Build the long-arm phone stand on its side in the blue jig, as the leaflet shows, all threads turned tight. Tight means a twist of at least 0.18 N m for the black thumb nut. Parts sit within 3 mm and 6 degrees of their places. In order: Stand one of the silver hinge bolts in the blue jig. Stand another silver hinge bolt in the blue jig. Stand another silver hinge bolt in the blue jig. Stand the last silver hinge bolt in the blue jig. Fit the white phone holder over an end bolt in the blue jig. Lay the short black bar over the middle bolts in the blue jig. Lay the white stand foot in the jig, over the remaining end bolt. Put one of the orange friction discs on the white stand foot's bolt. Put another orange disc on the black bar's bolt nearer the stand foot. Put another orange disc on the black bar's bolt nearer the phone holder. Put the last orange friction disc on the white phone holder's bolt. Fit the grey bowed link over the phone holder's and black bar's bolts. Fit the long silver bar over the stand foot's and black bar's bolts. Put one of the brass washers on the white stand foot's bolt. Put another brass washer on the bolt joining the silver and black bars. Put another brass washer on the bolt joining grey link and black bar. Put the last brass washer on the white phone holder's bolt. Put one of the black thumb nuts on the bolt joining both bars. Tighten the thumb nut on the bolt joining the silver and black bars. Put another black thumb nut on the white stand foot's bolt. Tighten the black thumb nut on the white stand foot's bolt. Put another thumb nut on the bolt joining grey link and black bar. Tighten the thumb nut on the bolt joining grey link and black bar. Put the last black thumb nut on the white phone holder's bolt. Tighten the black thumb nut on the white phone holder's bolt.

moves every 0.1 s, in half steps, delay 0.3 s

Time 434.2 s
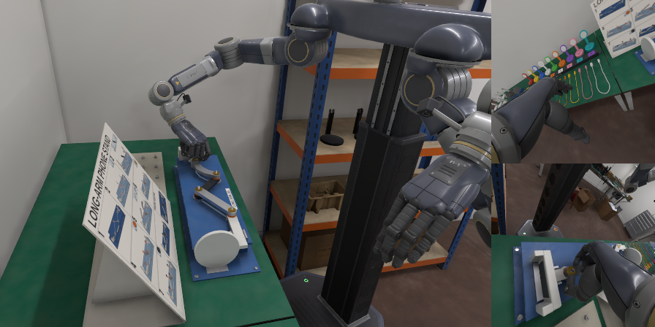C528 R467635505500600500590500457013t517527607i518566608m507544568r490542560l478540554e490559565 L568584356500600500587500550096t515512623i521394624m504394625r487393622l472396602e630596383

Rl500500502
Rr500500502
Rl500500501
R503498500r500499501
R503484500r500499501l501500501
R501468501
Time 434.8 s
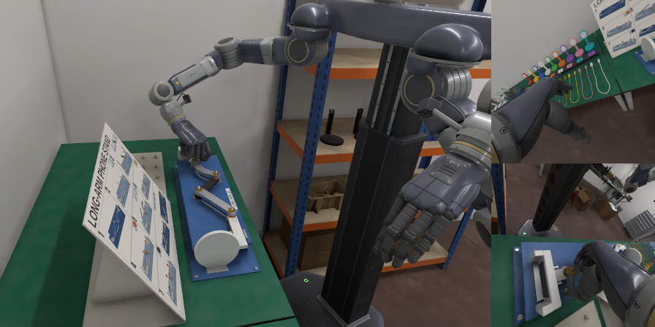C528 R467635505500600500590500457015t517526607i517568608m507544574r490542564l478540558e490559565 L568584356500600500587500550096t515512623i521394624m504394625r487393622l472396602e630596383

R501456501r500499501l501499501
R501452501
R501468501
hold
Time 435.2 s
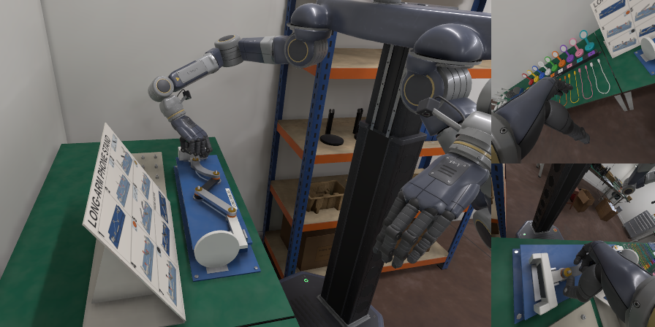C528 R467629505499600500590500457015t517526607i517568608m507544574r490541565l479540559e490556566 L568584356500600500587500550096t515512623i521394624m504394625r487393622l472396602e630596383

hold
hold
Rt500500501i500501502m500500501
Rt500494509i500509511m499501512
Rt500481516i501523517m498514535
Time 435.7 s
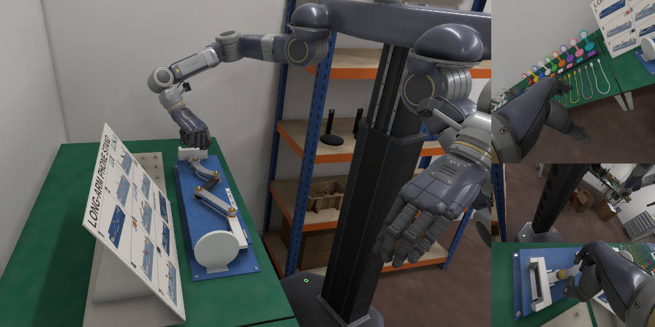C528 R467625505500600500590500457015t517526607i517568608m507544574r490540566l479539559e491554567 L567584356500600500587500550096t515512623i521394624m504394625r487393622l472396602e630596383

Rt499470515i504531513m499537546
Rt498470507i506523505m501557537
Rt499481501i505511500m502543518
Rt499492499i503506499m501526502
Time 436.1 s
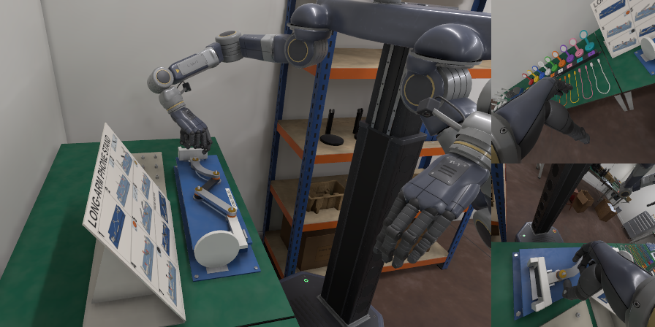C528 R467625505500600500590500457038t518514620i517585623m505549599r490540566l479539559e491554567 L568584356500600500587500550096t515512623i521394624m504394625r487393622l472396602e630596383

Rt499496499m500512499
hold
hold
hold
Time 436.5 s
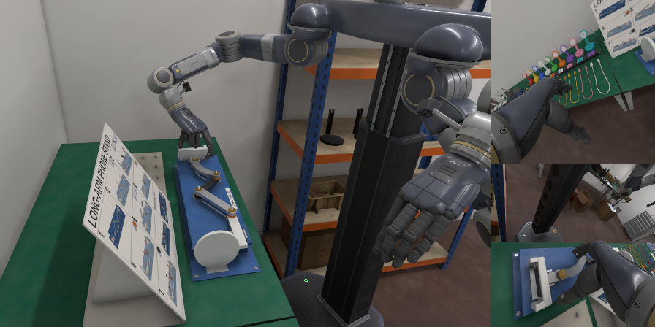C528 R467625505500600500590500457096t516489623i523605625m506601626r490540566l479539559e491554567 L568584356500600500587500550096t515512623i521394624m504394625r487393622l472396602e630596383

hold
R489486498500512500500t500514502i500492501m500492500
R470474497500526500500t500517502i500488501m500488500
R448472501500538500500t500515501i500487501m500488500
R429474504500548500500t500511500i501489500m500488500
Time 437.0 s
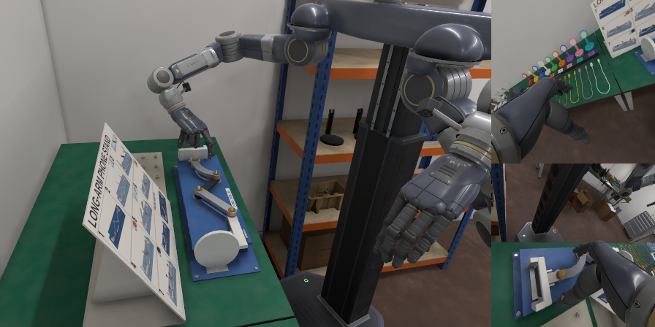C528 R467625505500600500590500456096t515488623i523606624m506606625r490540566l479539559e491554567 L568584356500600500587500550096t515512623i521394624m504394625r487393622l472396602e630596383

R415480499500556500500t500511500i500489500m500488500
R406490488500560500500t500513500i500490500m500488500
R408500474500562500500t500511500i500489500m500488500
R414508458501564501500t500500499i500500499m500499500
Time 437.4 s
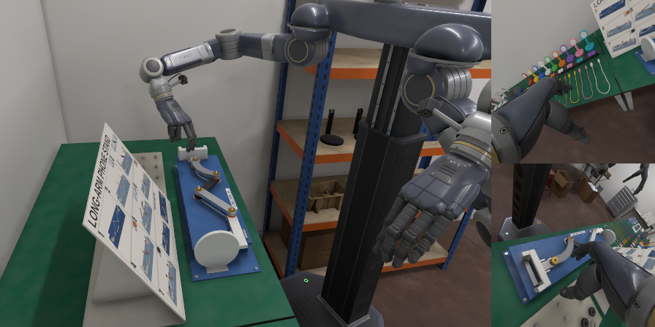C528 R454619505500600500571500430068t515507625i524589626m506590625r490540566l479539559e490552567 L568584356500600500587500550096t515512623i521394624m504394625r487393622l472396602e630596383

R426518439500564503500t500504499i500497499m500498499r500500498l500500499
R439528427500562503500t500498500i500498500m500498500r499500500l500500501
R452540422500562503500t500503500i500496500m500496500r500500499l500500499
R460548424500562503500r500500501l500500501
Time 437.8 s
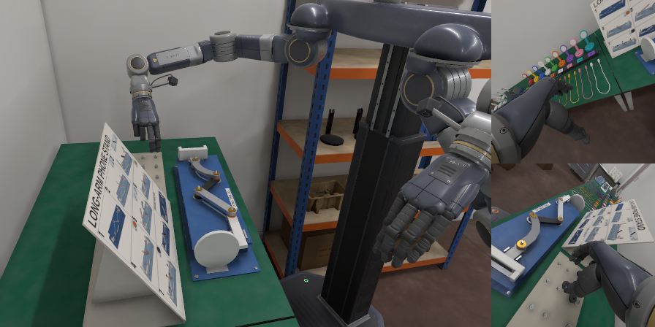C528 R431620495501600500524500403050t515516624i524581625m506581625r490540565l479539559e485554559 L567584356500600500587500550096t515512623i521394624m504394625r487393622l472396602e630596383

R470554435499556501500
R477554447499550501500t500505499i500497500m500498499r500500499l500500499
R484550467500540503500t499500500i500500501m500499500r500500501l501500500
R492538482500528503500t500504500i500498500m500497500r500500499l500500499
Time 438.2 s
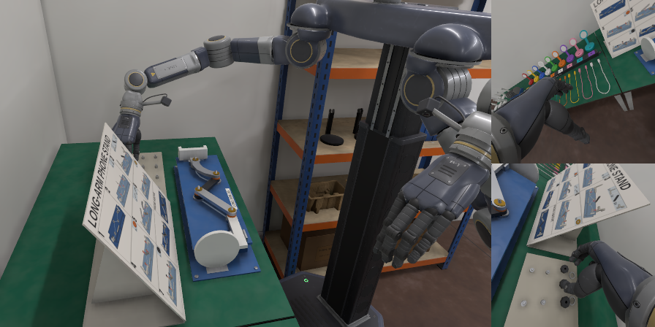C528 R422629481501600501483501401043t515518624i524577625m506577625r490540565l479539559e482556554 L568584356500600500587500550096t515512623i521394624m504394625r487393622l472396602e630596383

R497520492499514501500t500499501i500498500r500500501l500500501
R501506499t500502500m500499500
Rt500498500
hold
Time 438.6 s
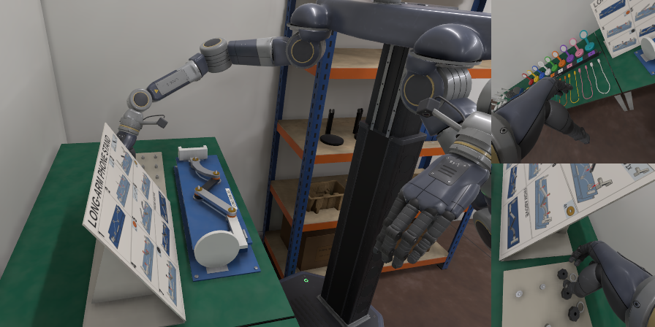C528 R419638475500600500458500409039t515521624i524575625m506575625r490540565l479539559e480559548 L568584355500600500587500550096t515512623i521394624m504394625r487393622l472396602e630596383

R503502500
R503514500
R503528500
R503530500
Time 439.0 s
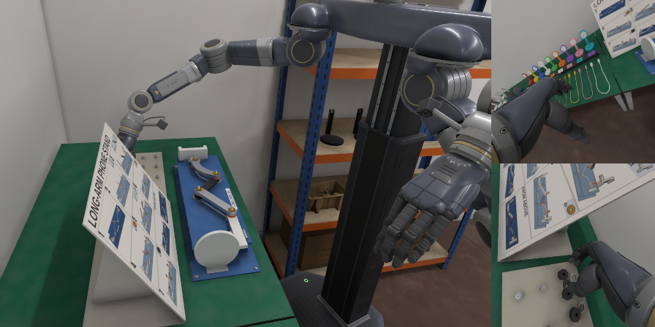C528 R418639474500600500457500410039t515520624i523574625m506574625r490540566l478539559e480559548 L568584356500600500587500550096t515512623i521394624m504394625r487393622l472396602e630596383

R501528501
R501520501
R501512501
R501504501
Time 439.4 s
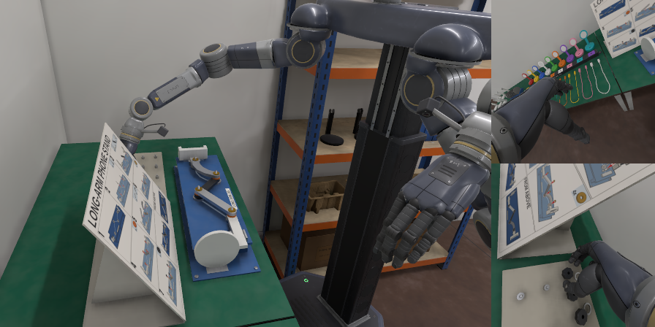C528 R419645474500600500458500409039t515520624i523574625m506574625r490540566l478539559e480564546 L568584355500600500587500550096t515512623i521394624m504394625r487393622l472396602e630596383

hold
R501500501t500504500i500496500m500496500
hold
Rt500504500i500496500m500496500
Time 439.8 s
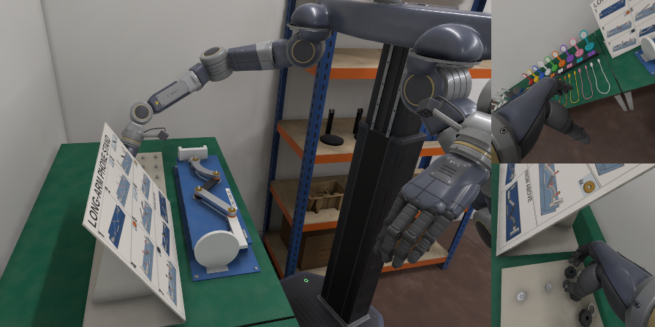C528 R419647474500600500458500409039t515520624i523574625m506574625r490540566l478539559e481565546 L568584355500600500587500550096t515512623i521394624m504394625r487393622l472396602e630596383

Rt500504500i500496500m500496500
Ri500496500m500496500
Rt500504500i500496500m500496500
Rt500504500i500496500m500496500
Rt500504500i500496500m500496500
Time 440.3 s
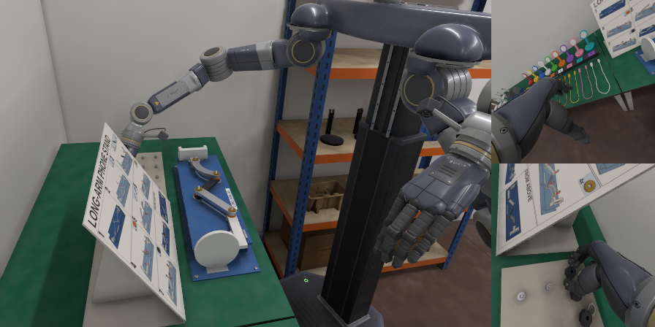C528 R419648474500600500457500409029t515525624i523568625m506569625r490540566l478539559e481565546 L568584355500600500587500550096t515512623i521394624m504394625r487393622l472396602e630596383

Rt500499500i500495500m500498500
Rt500504499i500499499
Rt501509498i500498499m500498499r500500497l501500498
Rt501511498m500497499
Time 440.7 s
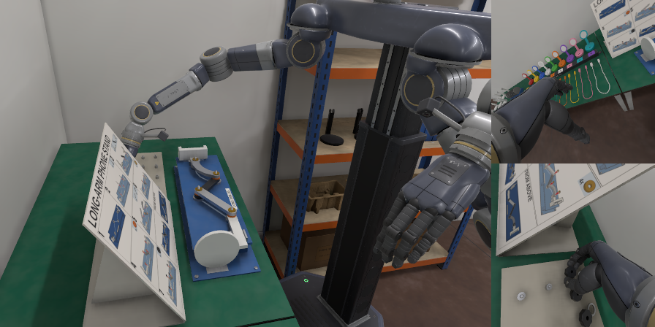C528 R419647474500600500457500409023t515527625i524564626m506565625r490540566l478539559e481565546 L568584355500600500587500550096t515512623i521394624m504394625r487393622l472396602e630596383

Ri499496499m500496498r500500497l501500497
Ri499495499m500495498r500500497
Rr500500497l501500498
Rr500500497l500500498
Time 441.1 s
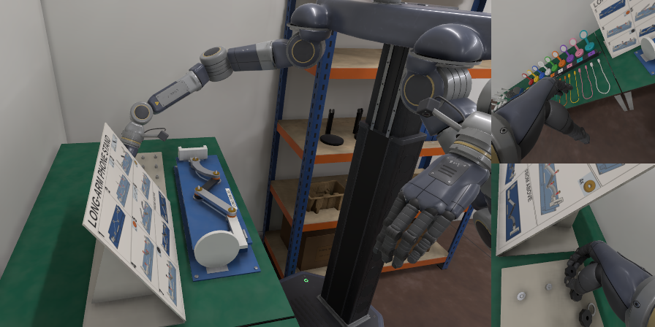C528 R419647474500600500457500409021t515529624i524564625m506565625r490540563l479539557e481565546 L568584355500600500587500550096t515512623i521394624m504394625r487393622l472396602e630596383

hold
R503496500r500500497l500500498
R501482501
R503466503500496500500r500501498l500501498
R509448505500484500500
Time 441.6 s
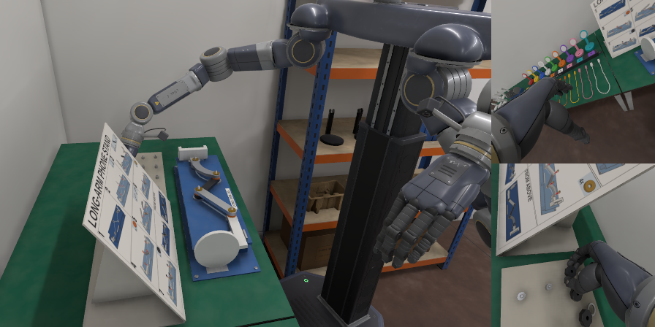C528 R419647474500600500457500409021t515528624i524564625m506565625r490540560l479539555e481565546 L568584355500600500587500550096t515512623i521394624m504394625r487393622l472396602e630596383

R517434508500472500500
R535426515500462500500r499501499l500501499e507478528
R554424524500456500500
R571432529500454500500
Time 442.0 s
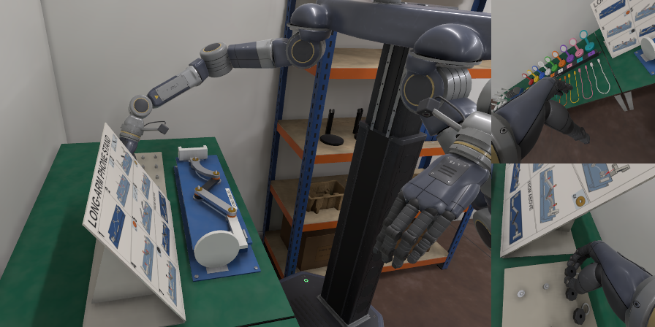C528 R419641475500600500462500407021t515528624i524564625m506565625r490541558l479540553e480561548 L568584355500600500587500550096t515512623i521394624m504394625r487393622l472396602e630596383

R583444524500454500500r500501499l500501499
R591458512501454499500
R598468499500454497500
R598480478500454497500
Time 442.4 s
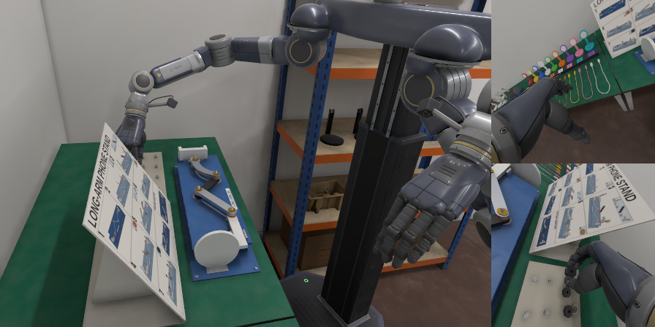C528 R432623480499600500498500400021t515528624i524564625m506565625r490541557l478541552e485554559 L568584356500600500587500550096t515512623i521394624m504394625r487393622l472396602e630596383

R594490461501454499500
R588500447500454500500
R580508440499456499500
R571518442500460497500
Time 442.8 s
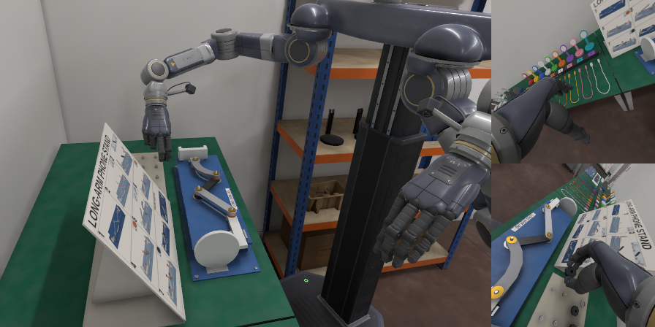C528 R451618479499600500528500404021t515528624i524564625m506565625r490542556l478542551e487551562 L568584356500600500587500550096t515512623i521394624m504394625r487393622l472396602e630596383

R558522450500466500500
R546524466500472500500
R533522481500480500500
R517512493500490500500
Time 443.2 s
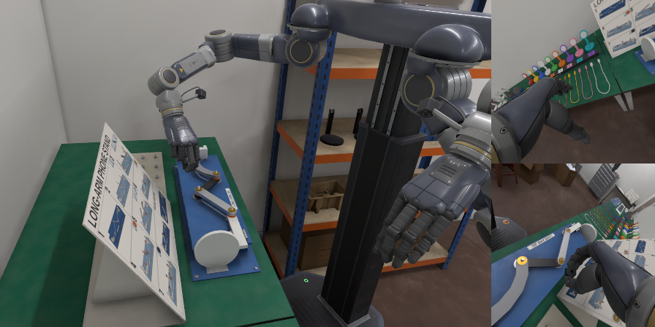C528 R470620465500600500561500421021t515528624i524564625m506565625r490542556l478542551e480553551 L568584355500600500587500550096t515512623i521394624m504394625r487393622l472396602e630596383

hold
hold
hold
hold
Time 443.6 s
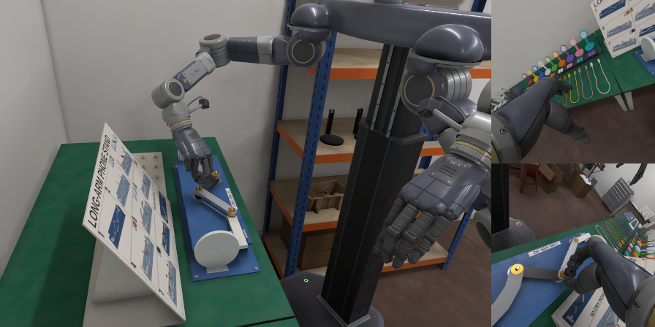C528 R475624461499600501571501429021t515528624i524564625m506565625r490542556l478542551e479555547 L568584355500600500587500550096t515512623i521394624m504394625r487393622l472396602e630596383

R501506501
R500512503
R500512503
R501508501
R501506501
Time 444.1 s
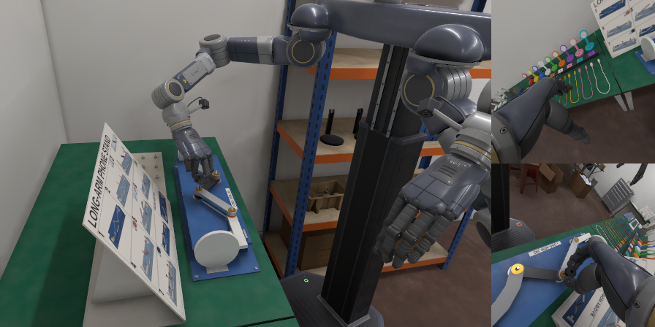C528 R475625461500600500570501429021t515528624i524564625m506565625r490542556l478542551e479556547 L568584355500600500587500550096t515512623i521394624m504394625r487393622l472396602e630596383

R501506501
R501508501
R501508501
hold
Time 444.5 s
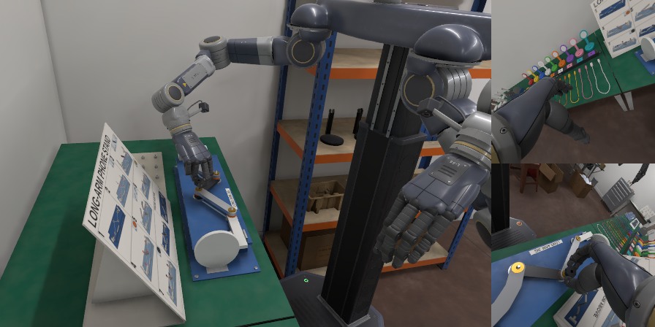C528 R475627461500600501570501429021t515528624i524564625m506565625r490542556l478542551e479557547 L568584355500600500587500550096t515512623i521394624m504394625r487393622l472396602e630596383

hold
hold
Rt501513496i499493498m500494498r500501500
R501500501500506500500t502516495i499492497m500493497
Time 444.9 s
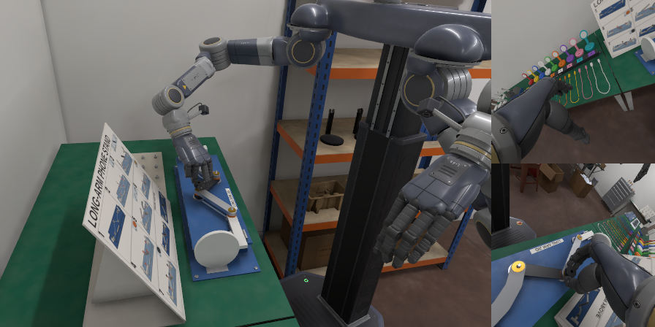C528 R475628461500600501570501429021t515528624i524564625m506565625r490542556l478542551e479557547 L568584355500600500587500550096t515512623i521394624m504394625r487393622l472396602e630596383

R503500500500532500500t502517495i498491498m500492498e513506525
R501498501500558500500
R501498501499570501500
R501500501499572501500
R501500501500566500500
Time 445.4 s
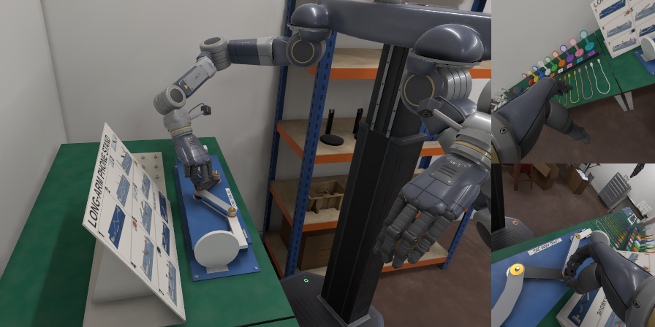C528 R475629461500600501557501418020t515529624i524564625m506565625r490543556l478542551e482557552 L567584355500600500587500550096t515512623i521394624m504394625r487393622l472396602e630596383

R500500500500560500500e488418492
R500500500500542500500t501508498i500495498m500496498e486420480
R501500501499514499500t500501500i500499500m500499500
R501500501500482500500t500499500i500502500m500502500
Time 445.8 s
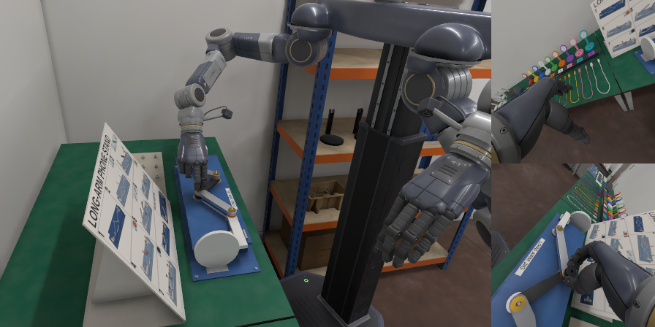C528 R475628461499600501515501401020t515529624i523564626m506565626r490543556l478542551e483550557 L568584356500600500587500550096t515512623i521394624m504394625r487393622l472396602e630596383

R500500503500454500500t500498500i499504500m500503500
R500500503499438499500t500497500i499504500m500504500
R501498501499426499500t500494500i500507500m500506500r500499502l500499501
R503498500500410500500t500496500i500505500r500500504l501498505
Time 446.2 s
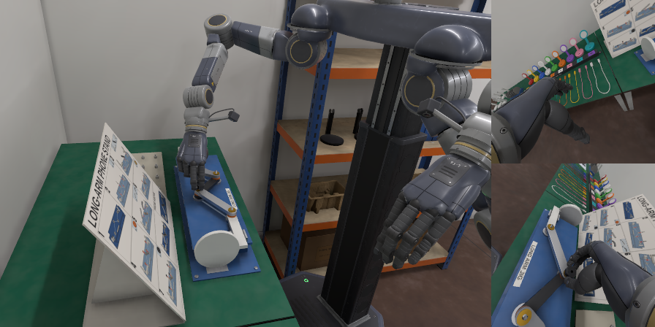C528 R475629461499600501508501400023t515527624i524565626m506566626r490543556l478542551e482547556 L568584355500600500587500550096t515512623i521394624m504394625r487393622l472396602e630596383

R503500500500398500500m500502500r500499504l500499503
R503500500500392500500r500497504l501498505
R501498501500392500500i501500500r500498504l501499504
R501498501500392500500r500499505
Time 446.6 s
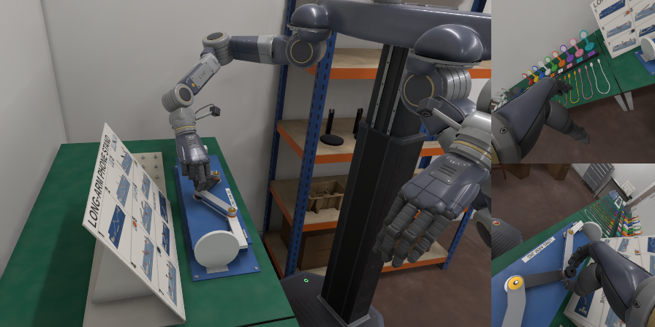C528 R475629461500600500564500424034t515522624i523572626m506572626r490542559l478540554e479556546 L568584356500600500587500550096t515512623i521394624m504394625r487393622l472396602e630596383

R500498503500392500500l500500502
R502498504500392503500l500500502
R502498504500394503500r500500501
R500500503501394501500
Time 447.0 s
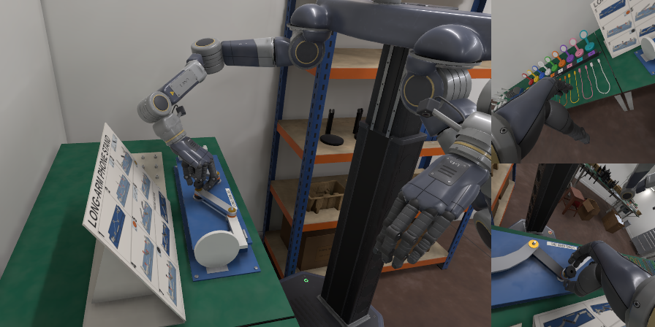C528 R475629461500600499599500486035t515522624i524572626m506571626r490540564l479539558e474556529 L567584355500600500587500550096t515512623i521394624m504394625r487393622l472396602e630596383

R499500501500392500500t500505500i500494500m500494500
R500500503500392500500e507460442
R500498503500410500500t500505500i500494500m500494500
R501498501500454500500t500504500i500493500m500494500
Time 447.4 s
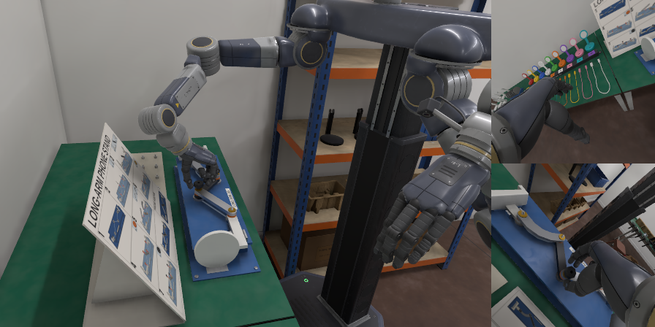C528 R475629461500600500571500571034t515522624i524572626m506571626r490540566l479539560e474551507 L568584355500600500587500550096t515512623i521394624m504394625r487393622l472396602e630596383

R502500504500488500500t500502500i500494500m500499500
R500500503i499498500m500498499
Rt500509498i499497499m500496498r500500499l500500499
R501500501500516500500t501514496i499495497m500493497r500500497l501500497
